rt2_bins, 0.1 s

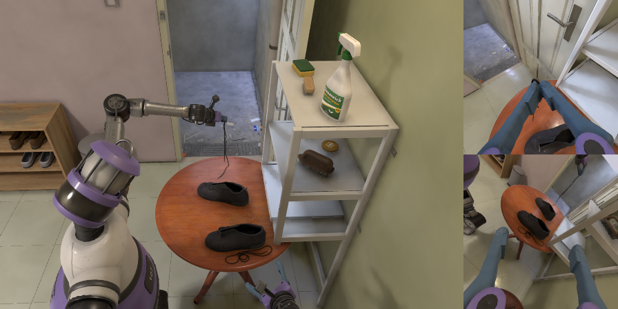R 535 -112 358, -16 89 -43, 87 33 36, 100. L 501 672 399, 60 55 -58, 78 -57 26, 0. Camera 347 -615 1322, 11 74 -66, 99 -14 2

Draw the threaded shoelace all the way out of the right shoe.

0 128 128 128 128 128 128 0 132 123 113 129 133 123 255
